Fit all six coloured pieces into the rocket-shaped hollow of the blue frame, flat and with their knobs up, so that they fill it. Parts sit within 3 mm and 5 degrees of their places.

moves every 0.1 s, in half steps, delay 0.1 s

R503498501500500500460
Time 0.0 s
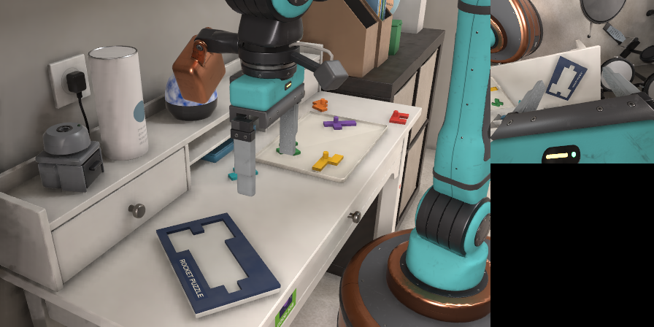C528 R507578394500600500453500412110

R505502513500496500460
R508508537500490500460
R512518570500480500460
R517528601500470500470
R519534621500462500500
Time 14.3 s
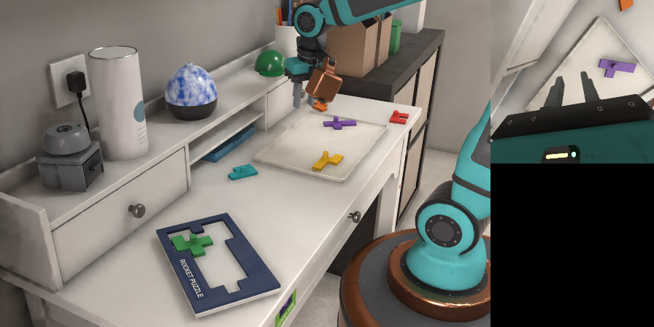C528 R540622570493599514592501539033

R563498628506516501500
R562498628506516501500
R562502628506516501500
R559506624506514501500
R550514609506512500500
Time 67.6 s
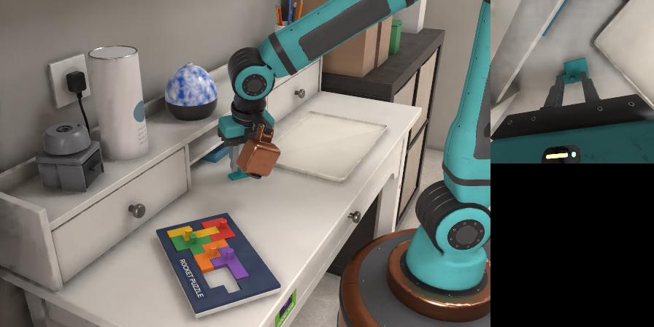C528 R498636505491598519591500541033

hold
hold
hold
R502498501502500501468
hold
hold
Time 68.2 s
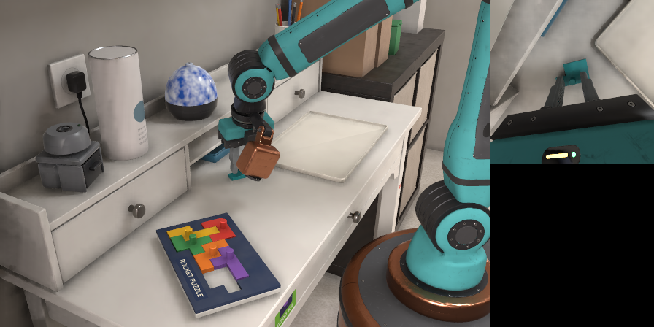C528 R498636505491598519591500541012

hold
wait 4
R503476499
R503452495
R505422480500494500500
R506408457500486500500
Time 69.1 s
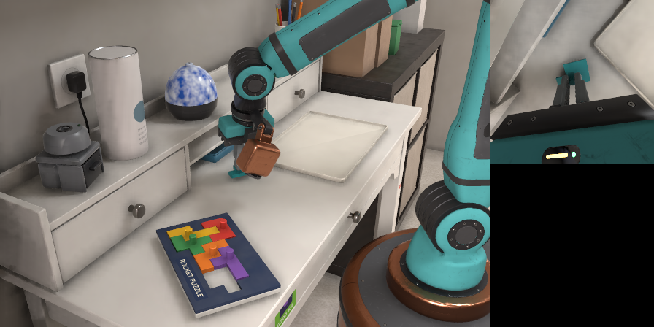C528 R498632505491598519591501541012

R502422422500468500500
R497448390500452500500
R490474370498440499500
R489490360498434499500
R489496359499432499500
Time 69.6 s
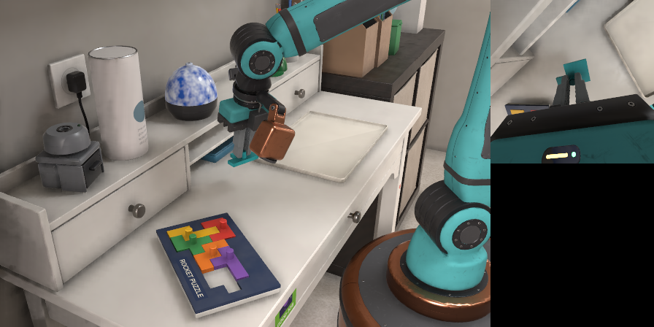C528 R497619486486598517576500565012

R490500356500432500500
R490500356498432501500
R491500356497432499500
R489498356497432499500
R489500356497432499500
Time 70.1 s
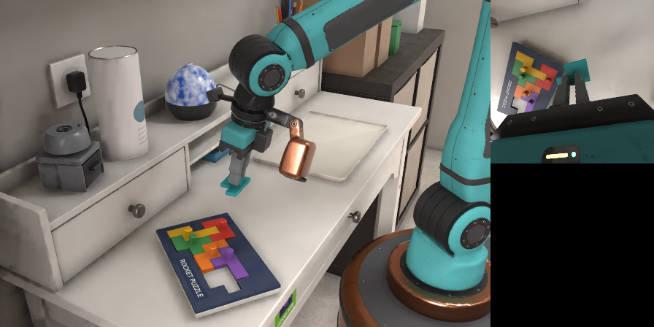C528 R494619453480598507532499595012

R490500355498430500500
R491500356498430500500
R491502356498430500500
R491506361498434500500
R494516381498444500500
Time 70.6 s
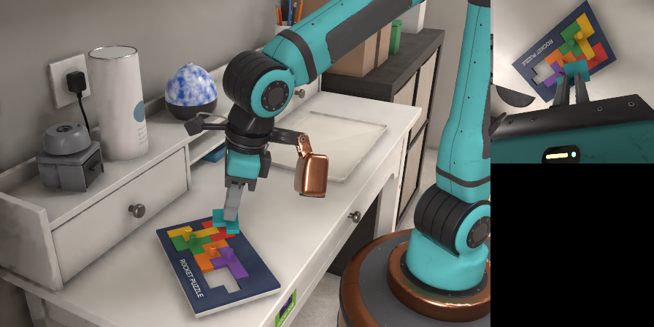C528 R492619426479598498487499599012

R495524407498456501500
R498530444497472501500
R499530473
R502522492
R503516499
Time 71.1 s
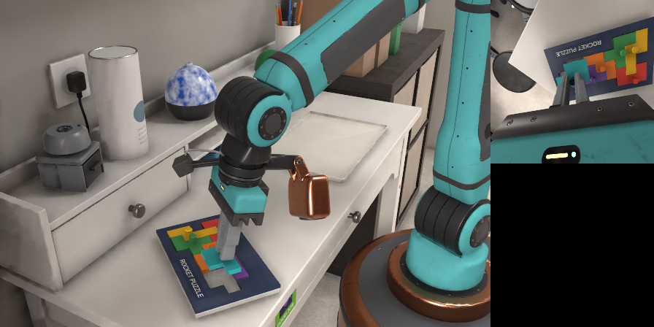C528 R491625411480598492463500593012

hold
hold
hold
hold
R503502499
R503508499
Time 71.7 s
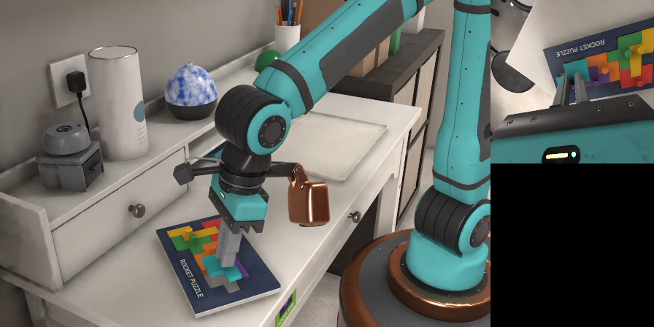C528 R491627411480598492463500593012

R502516501
R502518501
R502518501
R502516501
R502512501
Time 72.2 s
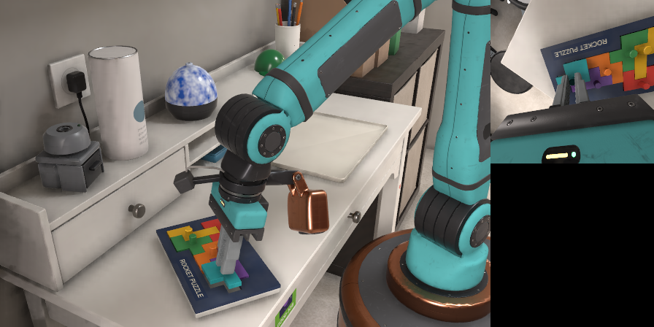C528 R491631411480598492463500593012

R502510501
R504508502
R504508502
hold
hold
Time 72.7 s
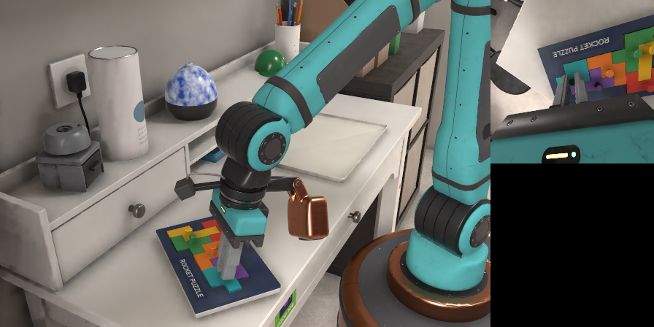C528 R491633411480598492463500593012

hold
R503498499500500500514
R503498499500500500511
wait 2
R502494501
R502478501
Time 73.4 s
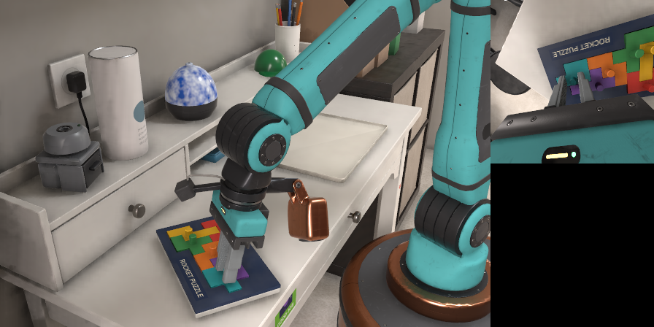C528 R491633411480598492463500593023

R502456501500500500530
R507426504
R515402506
R525386509
R530384511
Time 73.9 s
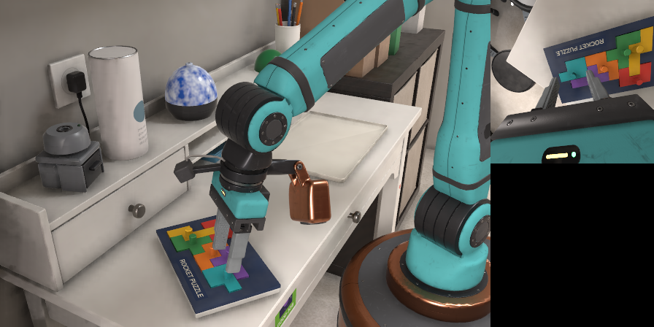C528 R492621411480598492463500593053

R528398510
R524420510
R517444507
R511462506
R507474504
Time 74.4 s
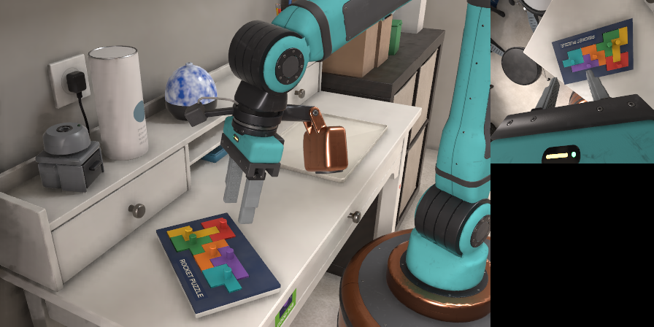C528 R497603413480598492463500593053

R505484503
hold
hold
hold
hold
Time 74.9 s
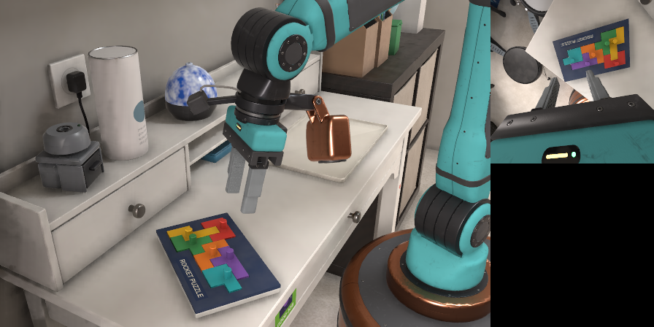C528 R497601413480598492463500593053

hold
hold
hold
hold
hold
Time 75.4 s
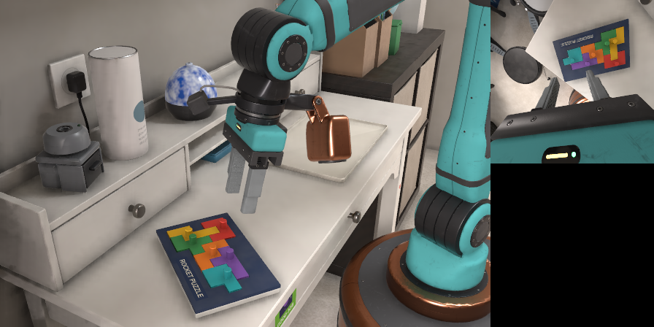C528 R497601413480598492463500593053

hold
hold
hold
hold
hold
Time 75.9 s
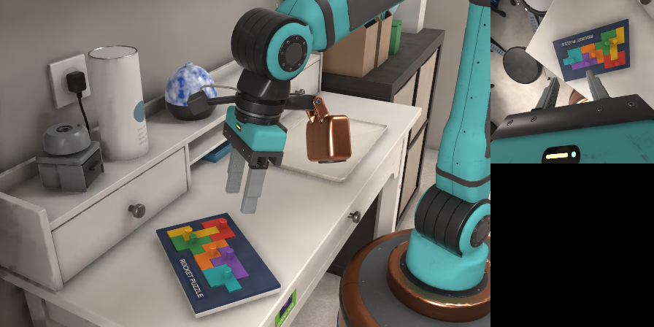C528 R497601413480598492463500593053

done
